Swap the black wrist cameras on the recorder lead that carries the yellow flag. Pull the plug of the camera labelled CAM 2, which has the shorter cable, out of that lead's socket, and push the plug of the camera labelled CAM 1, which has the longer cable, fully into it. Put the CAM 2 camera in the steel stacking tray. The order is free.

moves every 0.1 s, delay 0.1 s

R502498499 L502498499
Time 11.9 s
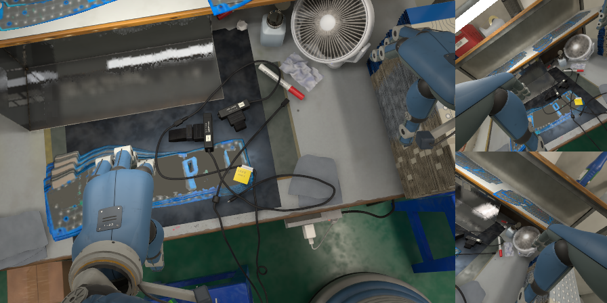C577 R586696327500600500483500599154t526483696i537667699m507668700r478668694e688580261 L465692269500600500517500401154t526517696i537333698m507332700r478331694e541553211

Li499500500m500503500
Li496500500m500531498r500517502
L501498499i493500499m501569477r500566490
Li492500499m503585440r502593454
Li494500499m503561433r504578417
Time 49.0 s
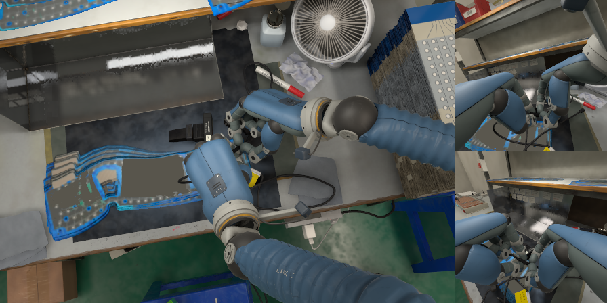C577 R510744313462586465444509582000t530562677i535587679m511572601r481569590e653668261 L503737307513591539560524424000t525440697i530412700m511431604r482433592e564600216

R508499500
R509501501i492486491 Li504524491m500499499r500499499
R509502502
R510504504t505518491i495484491
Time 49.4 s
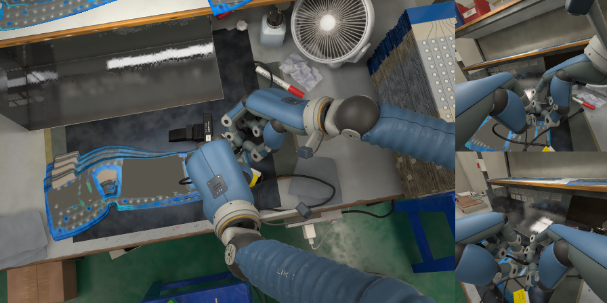C577 R511745314462585465444509582000t527564676i542584678m511572601r481569590e654667262 L504737307513591539559524423000t526441698i530413700m511429602r482431590e564600216

R512505506t508516493i501484492r500500501
R510504504t509513494i502487493m500500501
R509504503t509511495i502489494m500500503r500499503
R508503503t509509496i502491496m500499504r500498504
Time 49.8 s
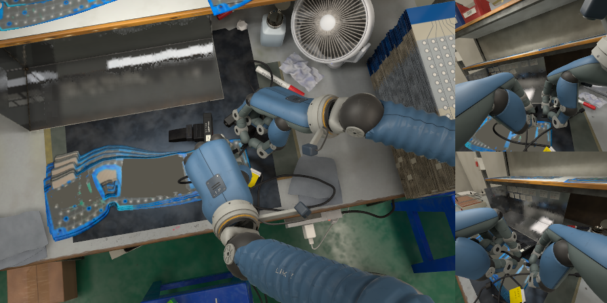C577 R514747316462585465444509582000t522564676i533585679m511572601r481569590e657668263 L503737307513591539559524423000t525441697i530413700m511428601r481431590e564600216

Rt508507497i501494497m500499505r500498505
Rt508505498i501496498m500499505r500498505
Rm500500506r500499505
Rm500500505
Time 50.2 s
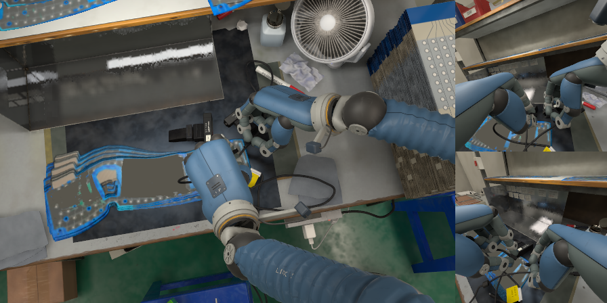C577 R516748317462585465444509582000t522563676i534585679m511570607r481566596e658669264 L503737307513591539560524423000t525441697i530413700m511428601r481431590e564600216

Lt507473491
R503498499m500500501 L500498499
R508500500503499498500 L495499498502500498500
R515502503506498495500m500500499 L488499496504500495500
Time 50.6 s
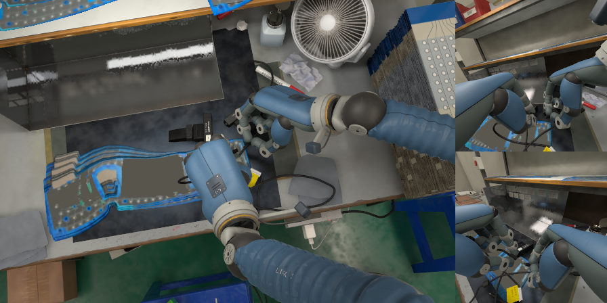C577 R516748317462585465444509582000t523563677i534585679m511570612r481566599e658668264 L503737307513591539560524423000t525440698i530412700m511428601r481431590e563600216

R522507507510496492500 L480500495507499492500
R528511511512494489500 L474500495508499490500e439510495
R531514513514493487500 L471500496508499490500e437513494
R532516514514494487500 L472500496508500490500e437514492
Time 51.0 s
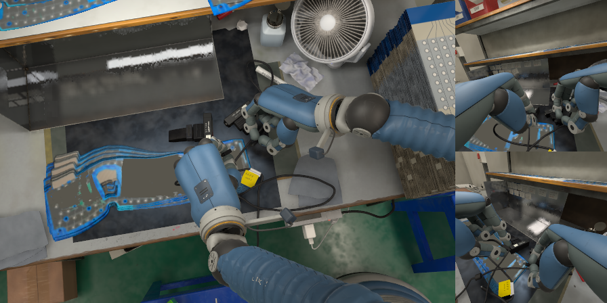C577 R522751319469591472441505581000t523563677i534585679m511570611r481566599e660665264 L498738306519587545562524425000t525440698i530412700m511428601r481431590e552600214

R527515512513495488500 L476500497507499491500e445515492
R522516508510496491500m500500501 L481499497506499493500e456514494
R515517505506497494500 L489499498504499496500e473512499
R511521504 Le486509502
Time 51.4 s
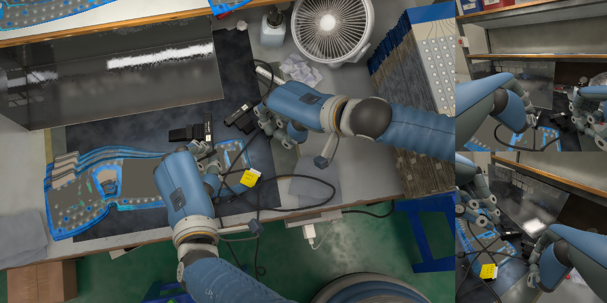C577 R532757325483597484437502577000t523563677i534585679m511570611r481566599e660660264 L489738306529581551565523427000t525440698i530412700m511428601r481431590e533603210

R508522503
R506521502
R503513500t506502499i500500499m500500501r500499502
Rt506494500i499508500m500500504r500499505 Lt508474491i504524490
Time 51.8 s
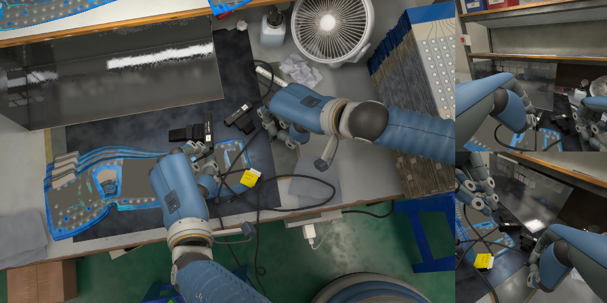C577 R535765326486598486436502576000t524563677i534585679m511570612r481566599e660664265 L488738306530580553565524428000t525440698i530412700m511428601r481431590e531604209

R501500498t504490500i498513500m500498506r500499507
Rt502489499i498513500m499499505
Rm499500504
Rt500498499i499502500
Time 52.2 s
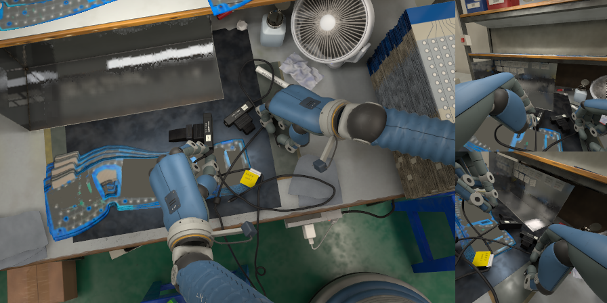C577 R535767326486598486436502577003t529554677i532597679m511569618r481565606e660665265 L488738306529580553565524428000t526441698i530412700m511428601r481431590e531604209

Rm500501501
Ri500499500 L501498499
hold
hold
R502487498t500499501i500501500
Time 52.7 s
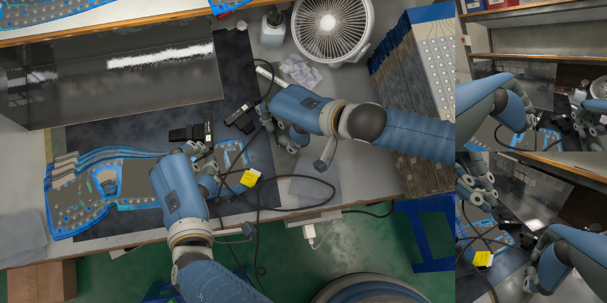C577 R535767326486598486436502577007t530551676i532599679m511570619r481565606e660665265 L488738306529580553565524428000t526441698i530412700m511428601r481431590e531604209

R502475497t500499500
R502462493501501500500
R501459487501502500500
R499466474503506500500i500499500
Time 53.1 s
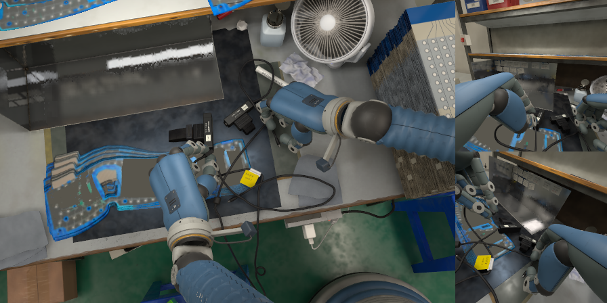C577 R535758325486598487437501577008t529551676i532600679m511570619r481565606e662657264 L488738306530580553565524428000t526441698i530412700m511428601r481431590e531604209

R498477462504511500500
R497487453506514499500e465443451
R499492451506515499500e461451447
R500495452506514498500e470469460
